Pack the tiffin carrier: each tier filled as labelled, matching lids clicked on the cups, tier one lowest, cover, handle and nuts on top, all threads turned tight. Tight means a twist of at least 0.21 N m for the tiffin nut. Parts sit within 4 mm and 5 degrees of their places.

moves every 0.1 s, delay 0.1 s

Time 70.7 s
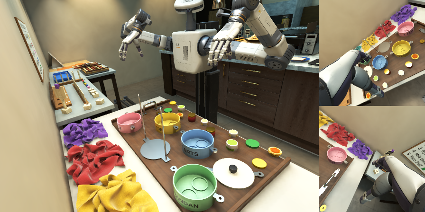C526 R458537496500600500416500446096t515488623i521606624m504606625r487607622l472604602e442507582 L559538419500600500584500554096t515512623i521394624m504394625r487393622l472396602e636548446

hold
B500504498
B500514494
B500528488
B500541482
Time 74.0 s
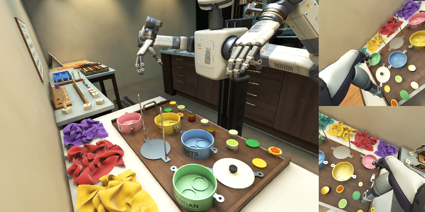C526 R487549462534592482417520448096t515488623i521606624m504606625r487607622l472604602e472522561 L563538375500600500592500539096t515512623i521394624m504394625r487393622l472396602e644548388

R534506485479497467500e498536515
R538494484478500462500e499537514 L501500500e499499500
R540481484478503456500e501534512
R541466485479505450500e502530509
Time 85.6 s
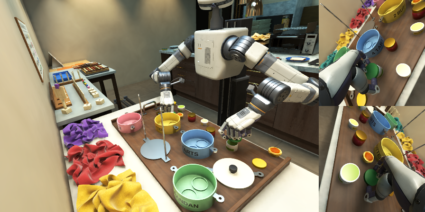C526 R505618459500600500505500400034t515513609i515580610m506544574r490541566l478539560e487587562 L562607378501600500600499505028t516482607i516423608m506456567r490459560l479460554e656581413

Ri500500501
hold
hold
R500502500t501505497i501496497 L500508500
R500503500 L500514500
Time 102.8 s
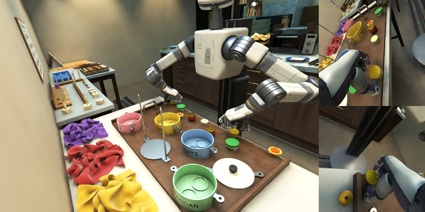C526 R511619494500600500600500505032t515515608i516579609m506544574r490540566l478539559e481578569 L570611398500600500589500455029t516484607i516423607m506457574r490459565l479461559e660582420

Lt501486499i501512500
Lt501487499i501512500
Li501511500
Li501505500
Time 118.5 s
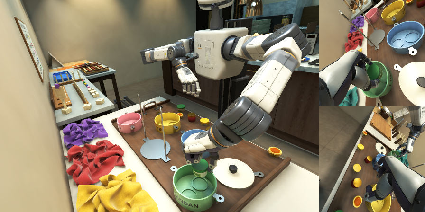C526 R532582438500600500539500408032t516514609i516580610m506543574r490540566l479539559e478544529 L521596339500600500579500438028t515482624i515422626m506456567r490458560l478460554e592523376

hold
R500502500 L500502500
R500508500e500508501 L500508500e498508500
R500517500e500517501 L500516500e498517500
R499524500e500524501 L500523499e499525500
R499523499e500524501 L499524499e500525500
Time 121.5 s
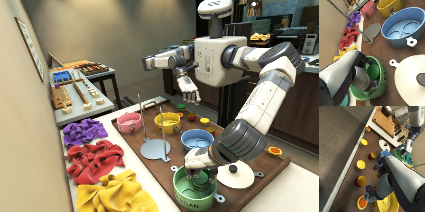C526 R532593438500600500539500408032t516514609i516580610m506543574r490540566l479539559e478555529 L521609339500600500579500438033t514485624i515418626m506456567r490458560l478460554e591536376

L500482500
L500470500m500500501r500500501l500500501
L500463500m500501504r500501503l500501502
L500465500m500501505r500502503l501502503
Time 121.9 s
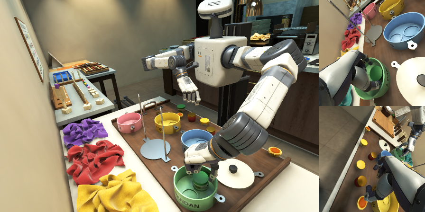C526 R532593438500600500539500408032t516514609i516580610m506543574r490540566l479539559e478555529 L521603339500600500579500438035t515487624i515418626m506456567r490458560l478460554e592533376

L500474500m500500505r500502503l501501503
L500487500r500500502
Lm500500502r500500502l500500502
Lr500500502
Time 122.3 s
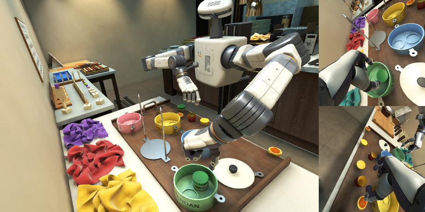C526 R532593438500600500539500408032t516514609i516580610m506543574r490540566l479539559e478555529 L521592339500600500579500438035t515488624i515418626m506456573r490460564l479461558e594529377

hold
L500500500r500500501
L500500500501500500500
L503501503502501499500
L508503509504501499500e510505498
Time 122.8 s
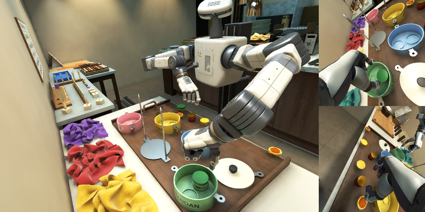C526 R532593438500600500539500408032t516514609i516580610m506543574r490540566l479539559e478555529 L521592339500600500579500438035t515488624i515418626m506457574r490460566l478461559e594529377

L514505516506502499500e519508497
L520506523508504499500e525511496
L525506529509505498500e531513497
L528504535510506498500e537516498
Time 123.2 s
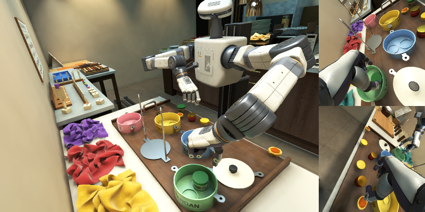C526 R532593438500600500539500408032t516514609i516580610m506543574r490540566l479539559e478555529 L526594345501600508577504436035t515488624i515418626m506457574r490460566l478461559e600532376

L532502540510508499500e542521500
L534500543509510500500e545525503
L536498545508510500500e545529505
L537495545505511500500
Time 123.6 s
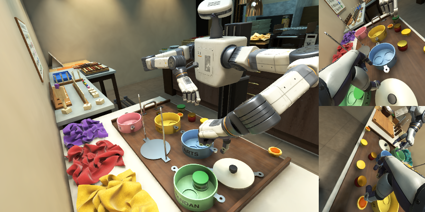C526 R532594438500600500539500408032t516514609i516580610m506543574r490540566l479539559e478555529 L538595360504598520570511430035t515488624i515418626m506457574r490460566l478461559e616540377

L538494545502510501500
L537493543499510502500
L536494540497508503500
L534495536494507503500
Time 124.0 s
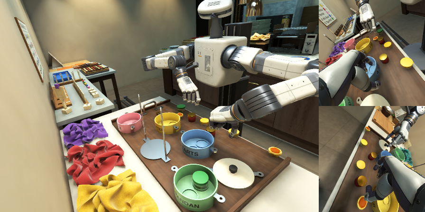C526 R532593438500600500539500408032t516514609i516580610m506543574r490540566l479539559e478555529 L552593378505597522560514421035t515488624i515418626m506457574r490460566l478461559e633554382

L532497533492505503500
L528498528492503502500
L524500524492501502500
L520500519492499502500
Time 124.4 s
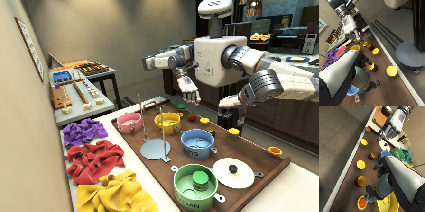C526 R532593438500600500539500408032t516514609i516580610m506543574r490540566l479539559e478555529 L564592391503599512553508416035t515488624i515418626m506457574r490460566l478461559e645569391

L515501515493499502500
L511501511494499501500e507517512
L507501507
L503500504
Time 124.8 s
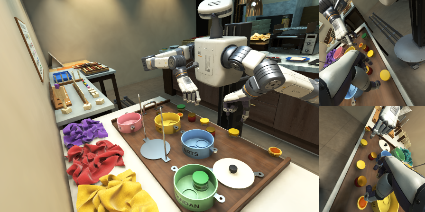C526 R532593438500600500539500408032t516514609i516580610m506543574r490540566l479539559e478555529 L570592397500600501554501416035t515488624i515418626m506457574r490460566l478461559e650577397

L501500501500500500500
hold
hold
hold
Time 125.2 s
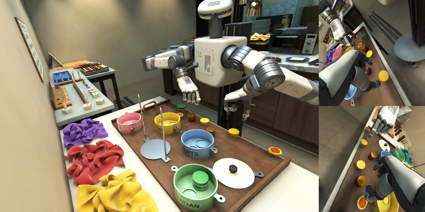C526 R532593438500600500539500408032t516514609i516580610m506543574r490540566l479539559e478555529 L571592398500600500554500416035t515488624i515418626m506457574r490460566l478461559e650578398

Rt500499502i500502503
Rt501494508i499508510
Rt502485514i499518514
Rt501478512i500519511
Rt499481507i501514505
Ri501508500
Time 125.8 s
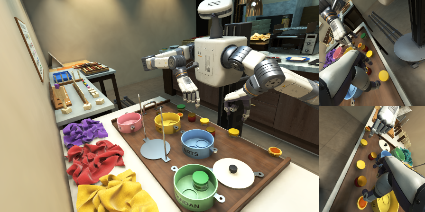C526 R532593438500600500539500408055t517500622i514598624m506543574r490540566l479539559e478555529 L571592398500600500554500416035t515488624i515418626m506457574r490460566l478461559e650578398

Rt498495499
hold
Rt499503501i500498501 Lt500499500i501501500
R500501500t500516501i500488501 L500505500t500496500i501504500
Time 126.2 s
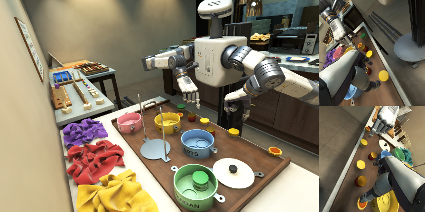C526 R532593438500600500539500408070t515489623i515605624m506543574r490540566l479539559e478555529 L571592398500600500554500416035t515488624i515418626m506457574r490460566l478461559e650578398

R500502500 L500512500t500499500i500501500
R500504500i500486500 L499521500
R500506500t500509499i500487500 L499528500
R500507500500500499500i500487500 L500527500
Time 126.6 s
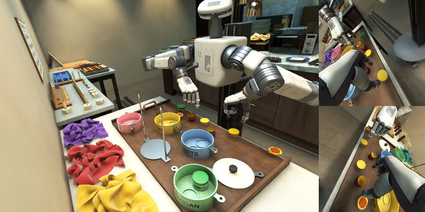C526 R532594438500600500539500408049t515504625i515592625m506543574r490540566l479539559e478556529 L571596398500600500554500416032t515486624i515420626m506457574r490460566l478461559e651580399

R500508500t500508500i500493500 L500522500
R500509500t500503500i500499500 L500512500
R500510500t500506500i500496500m500500498r500500499l500500499 L500505500
R500509499t500499500i500499500m499500500r500500501l500499500
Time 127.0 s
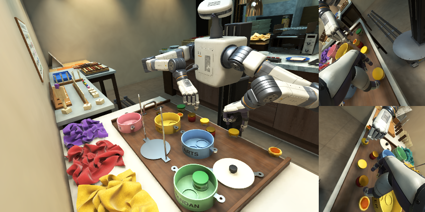C526 R532597438501600500539500408035t515512624i515581625m506543574r490540566l479539559e479558530 L571605398500600500554500416033t515486624i515420626m506457574r490460566l478461559e652582402

R500508499t500503500i500494500m500500499r500500499l500500499
R500507500t500501500i499500500m500500501r500500501l500500501 L500500500
R500507500t500501500i500501500
R500505500i500502500
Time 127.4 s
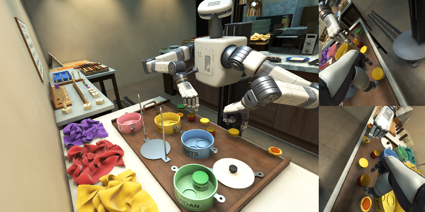C526 R532601438501600500539500408031t515514624i515577625m506543573r490540565l478539559e479560530 L571605398500600500554500416033t515486624i515420626m506457574r490460566l478461559e652582402

R500504500
hold
hold
hold
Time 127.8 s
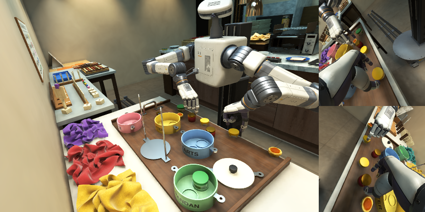C526 R532602438500600500539500408032t515514624i515579625m506543574r490540566l478539560e479561530 L571605398500600500554500416033t515486624i515420626m506457574r490460566l478461559e652582402

R500507500 L500507500
R500514500 L500514500499499500500
R499518500 L500518500
R499516500 L500517500e504500504
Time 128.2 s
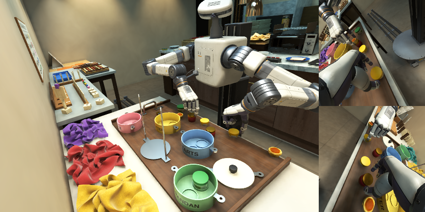C526 R532606438501600500539500408032t515514624i515579625m506543574r490540566l478539560e479562530 L571608398500600500555500416033t515486624i515420626m506457574r490460566l478461559e653583403

R500510500 L500511501
R501505500
L500500500
R500500500
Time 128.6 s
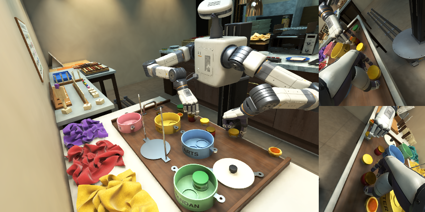C526 R532609438501600500539500408032t515514624i515579625m506543574r490540566l478539560e479565531 L571612398500600499555499416033t515486624i515420626m506457574r490460566l478461559e654583404

hold
Rt500512500i500489500
Rt500504500i500496500m500500499r500500499l501500499
Rt500504500i500497500m500501500r499500500l501500500
Ri500499500
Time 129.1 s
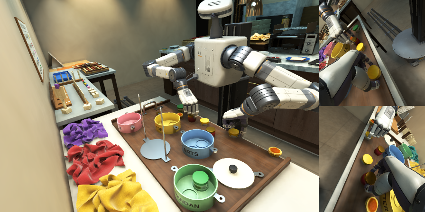C526 R532609438500600500539500408024t515520624i515574625m506543574r490540566l479539559e479565531 L571612398500600499555499416033t515486624i515420626m506457574r490460566l478461559e654583404

Rt500505499i500494499m500500499r500500499l500500499
Rm500500497r500500497l500500497
Rt500499500i500500501m500500501r501500500l500500501
Rt500503500i500497500m500500501r500499500l501500500
R499494500t501504500i501496500m500500499r500500499l500501499
R499483500t501506500i501494499m500500497r500500497l500500497
R493469500m500500497
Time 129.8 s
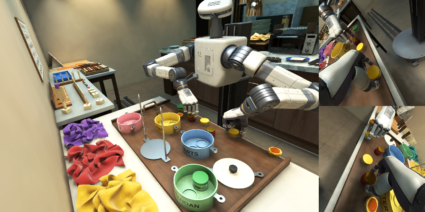C526 R532609438500600500539500408022t515521624i515572626m506544573r490540565l479539559e479565531 L571612398500600499555499416033t515486624i515420626m506457574r490460566l478461559e654583404

R485458501t500506499i500494499m500500497r500500497l500500498
R471457501500501500500m500500497r500501498l500501498
R459464502500503500500e493478513
R449478502500504500500
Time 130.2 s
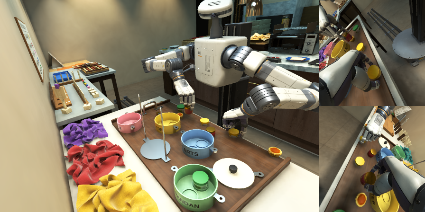C526 R526594438500600500539500408022t515521624i515572626m506544569r490540561l478540555e477557532 L571612398500600499555499416033t515486624i515420626m506457574r490460566l478461559e654583404

R443489503500504500500
R442497503500503500500
R441499503500503500500
R441500503500503501500
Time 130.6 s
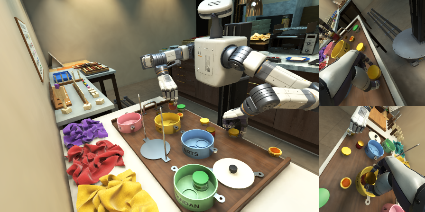C526 R505589438500600500534500406021t515521624i515572626m506544568r490541561l478540555e475555539 L571612398500600499555499416033t515486624i515420626m506457574r490460566l478461559e654583404

R441500503500503501500
R441500502500503501500e499497503
R441499502500503500500
R441501502500503500500
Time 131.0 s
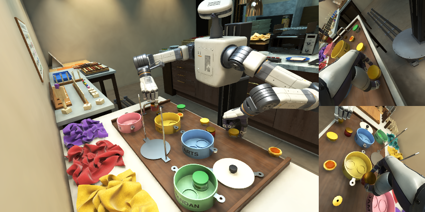C526 R482589439500600500531500405021t515521624i515572626m506544568r490541561l478540555e474556541 L571612398500600499555499416033t515486624i515420626m506457574r490460566l478461559e654583404

R444505503500503500500
R454510503500503501500
R469516502
R485515500
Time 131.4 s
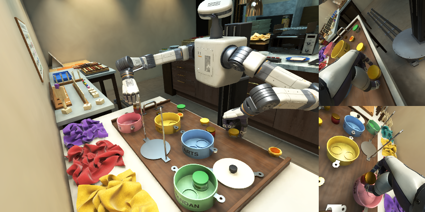C526 R460590439500600500527500404021t515521624i515572626m506544568r490541561l478540555e475556538 L571612398500600499555499416033t515486624i515420626m506457574r490460566l478461559e654583404

R494509500
hold
hold
R500511499 Lt500495500i500505500
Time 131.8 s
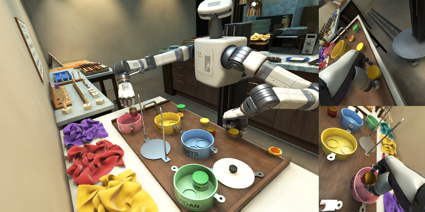C526 R456594439500600500526500403021t515521624i515572626m506544568r490541561l478540555e476558537 L571612398500600499555499416033t515486624i515420626m506457574r490460566l478461559e654583404

R500522499
R501530499e501511500 Li500505500
R500528500 Lt500496500i500506500
R500523501 Lt500497500
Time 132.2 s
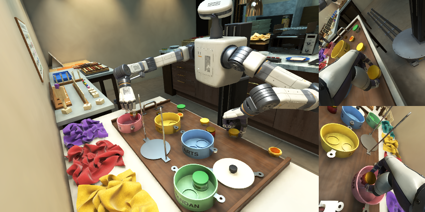C526 R457601439500600500526500403021t515521624i515572626m506544568r490541561l478540555e476561537 L571612398500600499555499416027t515482624i515424626m506457574r490460566l478461559e654583404

R500516501 Lt499501500i500502500
R500508500 Lt500496500i501505499m500500499r500500499
L500498500t500495499m500500497r500500497l501499498
L499488500t501493499i501506499
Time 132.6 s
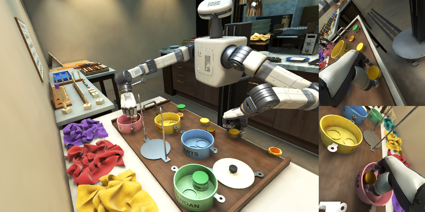C526 R456608439500600500526500403021t515521624i515572626m506544568r490541561l478540555e476564538 L571612398500600499555499416026t515482624i515426626m506457574r490460566l478461559e654583404

R500500500 L496474501i500506499m500500497r500500497l501500497
L487461505m500500497r500500497l500500498
L476454509t500495499m500500497l500500498
L462461514r500499498
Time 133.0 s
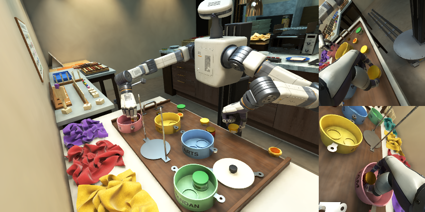C526 R457608439500600500526500403021t515521624i515572626m506544568r490541561l478540555e476564538 L569603399500600499555499416025t516481624i515427626m506457570r490460562l479461556e651581401

L451474517501500500500e467455463
L444487520l500499499e462443464
L441495520501500500500
L441500521
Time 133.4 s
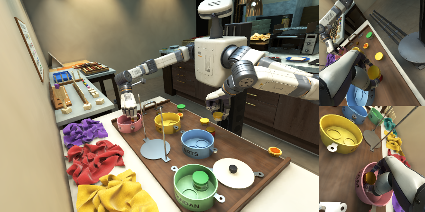C526 R457608439500600500526500403021t515521624i515572626m506544568r490541561l478540555e476564538 L552592404500600500555499416025t515481624i515427625m506457568r490459560l479460555e639565386

L441501521
L441501521
L441501520500501501500
L439501520e430456502
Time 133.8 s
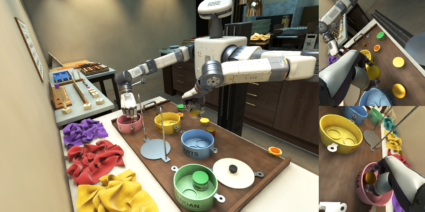C526 R457608439500600500526500403021t515521624i515572626m506544568r490541561l478540555e476564538 L529591412501600500555499416025t515481624i515427625m506457568r490459560l478460554e619537378

L440501521e432471506
L441504521e434481510
L444507520
L458514515
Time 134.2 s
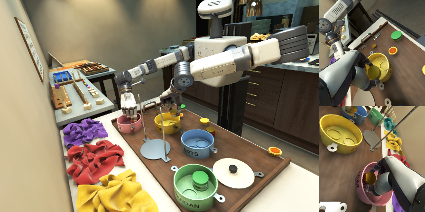C526 R456608439500600500526500403021t515521624i515572626m506544568r490541561l478540555e476564538 L505592419501600500554499416025t515481624i515427625m506457568r490459560l478460554e592523379

L474518509
L489515502
Rt499505499i501494499m500500499r499501499
hold
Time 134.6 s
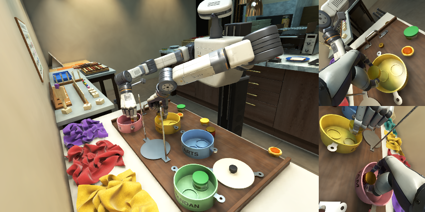C526 R456608439500600500526500403021t515521624i515572626m506544568r490541561l478540555e476564538 L493597424501600500554499416025t515481624i515427625m506457568r490459560l478460554e578523382

L500500500
hold
hold
L501510501
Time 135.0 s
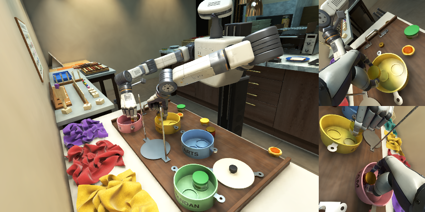C526 R456608439500600500526500403022t514521624i515572625m506544567r490542560l478540555e476564538 L493597423500600500554500416025t515481624i515427625m506457568r490459560l478460554e578523382

L501521502
L501529502
L500530501
L500524500
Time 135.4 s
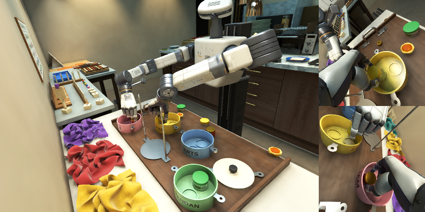C526 R456608439500600500526500403022t514521624i515572625m506544567r490542560l478540555e476564538 L493604424500600500554500416025t515481624i515427625m506457568r490459560l478460554e576526381

L500516499
Rt502506499 L500507499
L500503500
hold
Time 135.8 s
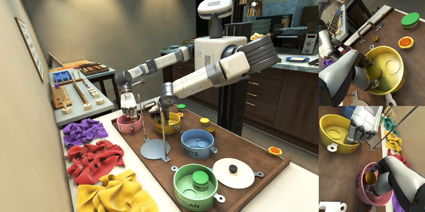C526 R456608439500600500526500403022t514521624i515572625m506544567r490542560l478540555e476564538 L493611424500600500554500416025t515481624i515427625m506457568r490459560l478460554e574529381

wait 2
Rt500504499i500496499 Lt500496500i501504500
Rt500501500i500499500 Lt500499500i500501500
Rt500499500i500501500 Lt500501500i500499500
Rt500497500i500503500 Lt500503500i500497500
Rt500496500i500504500 Lt500503500i500497500
